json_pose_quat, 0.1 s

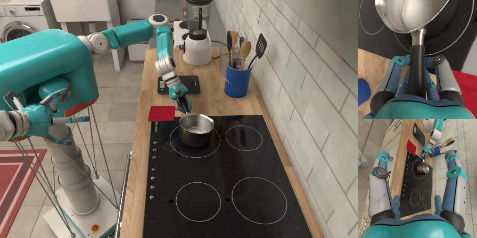R 442 -78 320, -18 85 -49, 91 33 25, 126, tips 0 -73 123, 72 0 123, 0 72 123, -72 0 123. L 446 416 55, 56 1 -83, 13 -99 8, 1, tips 0 9 118, 8 0 118, 0 -6 123, -2 0 122. Camera 1067 -278 801, -53 55 -65, 73 69 -1
{"right": {"position": [0.442, -0.078, 0.320], "rotation": [0.342, -0.444, -0.741, -0.371], "gripper": 0.126, "thumb": [0.000, -0.073, 0.123], "index": [0.072, 0.000, 0.123], "middle": [0.000, 0.072, 0.123], "ring": [-0.072, 0.000, 0.123]}, "left": {"position": [0.446, 0.416, 0.055], "rotation": [0.017, 0.953, 0.074, 0.292], "gripper": 0.001, "thumb": [0.000, 0.009, 0.118], "index": [0.008, 0.000, 0.118], "middle": [0.000, -0.006, 0.123], "ring": [-0.002, 0.000, 0.122]}}

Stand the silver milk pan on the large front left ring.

{"right": {"position": [0.442, -0.078, 0.321], "rotation": [0.341, -0.443, -0.741, -0.372]}, "left": {"position": [0.446, 0.415, 0.048], "rotation": [0.020, 0.952, 0.074, 0.295], "gripper": 0.000, "thumb": [0.000, -0.005, 0.110], "index": [-0.014, -0.006, 0.101], "middle": [-0.002, 0.033, 0.083], "ring": [0.031, 0.000, 0.090]}}
